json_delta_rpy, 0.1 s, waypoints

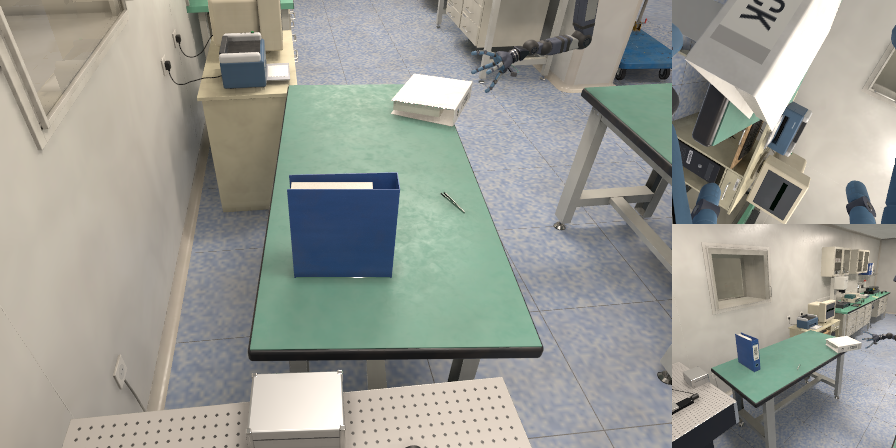R 357 -234 119, 78 -52 -36, 4 -53 85, 150, tips 0 -91 144, 94 0 142, 0 92 144, -94 0 142. Base. Camera 2455 731 1049, -58 -51 -64, -66 75 0

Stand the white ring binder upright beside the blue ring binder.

{"arm": {"position": {"x": 6.6, "y": -7.5, "z": -40.0}, "rotation": {"roll": 5.1, "pitch": -6.2, "yaw": -3.3}, "thumb": {"thumb_x": 0.0, "thumb_y": 0.5, "thumb_z": 0.4}, "index": {"index_x": -8.1, "index_y": 0.0, "index_z": 3.2}, "middle": {"middle_x": 0.0, "middle_y": -7.8, "middle_z": 2.5}, "ring": {"ring_x": 7.1, "ring_y": 0.0, "ring_z": 3.1}}, "base": {"forward": -0.1, "left": 0.3, "turn_left": 0.0}}
